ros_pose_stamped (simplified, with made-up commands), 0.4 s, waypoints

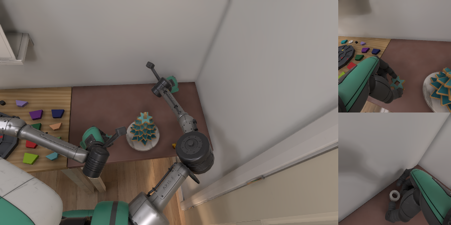R 727 -369 828, 31 24 -92, 59 -81 -1, 26, tips 16 19 106, 16 76 107, 6 44 75, -10 41 66, -22 38 59. L 410 -143 916, 29 -30 -91, -71 -70 1, 16, tips 15 -24 125, 15 -66 125, 7 -45 65, -10 -42 58, -22 -40 52. Base. Camera 103 -249 1667, 49 -15 -86, -3 -99 15
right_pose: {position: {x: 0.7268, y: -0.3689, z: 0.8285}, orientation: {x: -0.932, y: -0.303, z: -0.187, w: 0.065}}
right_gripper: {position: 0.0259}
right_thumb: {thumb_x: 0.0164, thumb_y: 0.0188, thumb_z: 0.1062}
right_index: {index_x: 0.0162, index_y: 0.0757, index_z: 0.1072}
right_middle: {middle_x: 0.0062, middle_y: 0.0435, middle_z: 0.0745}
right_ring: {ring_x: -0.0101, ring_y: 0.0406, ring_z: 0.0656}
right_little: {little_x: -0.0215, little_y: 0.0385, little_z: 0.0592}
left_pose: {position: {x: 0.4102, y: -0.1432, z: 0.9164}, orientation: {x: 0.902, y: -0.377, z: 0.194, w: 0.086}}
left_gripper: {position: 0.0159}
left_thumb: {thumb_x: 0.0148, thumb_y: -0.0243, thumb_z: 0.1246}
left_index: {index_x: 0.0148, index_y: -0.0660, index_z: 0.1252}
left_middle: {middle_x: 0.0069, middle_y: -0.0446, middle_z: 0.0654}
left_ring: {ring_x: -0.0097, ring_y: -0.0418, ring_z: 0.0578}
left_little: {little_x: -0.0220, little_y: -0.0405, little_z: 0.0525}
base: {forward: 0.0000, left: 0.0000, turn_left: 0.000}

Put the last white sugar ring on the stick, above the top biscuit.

right_pose: {position: {x: 0.7268, y: -0.3697, z: 0.8245}, orientation: {x: -0.934, y: -0.297, z: -0.187, w: 0.065}}
right_gripper: {position: 0.0258}
right_thumb: {thumb_x: 0.0164, thumb_y: 0.0197, thumb_z: 0.1062}
right_index: {index_x: 0.0160, index_y: 0.0751, index_z: 0.1069}
right_middle: {middle_x: 0.0069, middle_y: 0.0435, middle_z: 0.0741}
right_ring: {ring_x: -0.0102, ring_y: 0.0406, ring_z: 0.0657}
right_little: {little_x: -0.0213, little_y: 0.0385, little_z: 0.0593}
left_pose: {position: {x: 0.4088, y: -0.1425, z: 0.9216}, orientation: {x: 0.898, y: -0.387, z: 0.192, w: 0.090}}
left_gripper: {position: 0.0009}
left_thumb: {thumb_x: 0.0150, thumb_y: -0.0304, thumb_z: 0.1233}
left_index: {index_x: 0.0157, index_y: -0.0598, index_z: 0.1236}
left_middle: {middle_x: 0.0069, middle_y: -0.0444, middle_z: 0.0652}
left_ring: {ring_x: -0.0099, ring_y: -0.0425, ring_z: 0.0570}
left_little: {little_x: -0.0210, little_y: -0.0409, little_z: 0.0520}
base: {forward: 0.0001, left: 0.0000, turn_left: 0.000}
